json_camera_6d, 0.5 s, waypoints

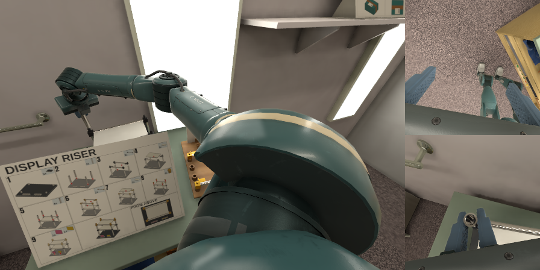R -477 -85 631, -49 33 81, 66 -46 59, 15. L -495 349 -7, 0 78 62, 44 -56 71, 110. Base. Head -64 38. Camera 569, 0 -78 -62
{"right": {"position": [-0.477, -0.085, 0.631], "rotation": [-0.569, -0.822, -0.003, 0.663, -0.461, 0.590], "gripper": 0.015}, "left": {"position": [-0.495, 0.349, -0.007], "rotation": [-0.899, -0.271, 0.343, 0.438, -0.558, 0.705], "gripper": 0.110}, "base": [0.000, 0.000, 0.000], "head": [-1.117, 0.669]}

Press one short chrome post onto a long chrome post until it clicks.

{"right": {"position": [-0.487, -0.073, 0.651], "rotation": [-0.567, -0.824, -0.007, 0.663, -0.461, 0.590], "gripper": 0.000}, "left": {"position": [-0.495, 0.349, -0.007], "rotation": [-0.899, -0.271, 0.344, 0.438, -0.558, 0.705], "gripper": 0.110}, "base": [0.000, 0.000, 0.000], "head": [-1.117, 0.669]}
